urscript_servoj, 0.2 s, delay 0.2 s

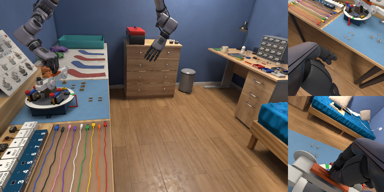R joints -16 46 102 83 -67 -72, 330 -379 203, 0 6 -100, 34 94 6, 0, tips 15 47 123, 21 53 125, 5 48 123, -12 42 57, -27 38 53. L joints -35 26 138 51 -86 0, 181 210 268, -53 -26 -81, -77 55 32, 96, tips 15 12 123, 26 -105 124, 5 -106 125, -16 -106 122, -40 -102 103. Torso joints 772. Base. Camera 1363 -75 568, -87 19 -46, 19 98 5
servoj([-0.2811, 0.7965, 1.7765, 1.4491, -1.1649, -1.2603]) # right
rq_move(255) # right
set_thumb([0.015, 0.047, 0.123]) # right
set_index([0.021, 0.053, 0.125]) # right
set_middle([0.005, 0.048, 0.123]) # right
set_ring([-0.012, 0.042, 0.057]) # right
set_little([-0.027, 0.038, 0.053]) # right
servoj([-0.6025, 0.4471, 2.4025, 0.8942, -1.4996, -0.0010]) # left
rq_move(0) # left
set_thumb([0.015, 0.012, 0.123]) # left
set_index([0.026, -0.105, 0.124]) # left
set_middle([0.005, -0.106, 0.125]) # left
set_ring([-0.016, -0.106, 0.122]) # left
set_little([-0.040, -0.102, 0.103]) # left
set_torso([0.772])
set_base([0.000, 0.000, 0.0000])

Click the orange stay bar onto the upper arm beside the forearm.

servoj([-0.2937, 0.7613, 1.7428, 1.4302, -1.1653, -1.2966]) # right
set_thumb([0.018, 0.066, 0.114]) # right
set_index([0.020, 0.042, 0.120]) # right
set_middle([0.005, 0.040, 0.120]) # right
set_ring([-0.011, 0.042, 0.057]) # right
set_little([-0.027, 0.039, 0.052]) # right
servoj([-0.6144, 0.4684, 2.4089, 0.9027, -1.4843, 0.0092]) # left
set_torso([0.771])
set_base([0.000, 0.000, 0.0001])
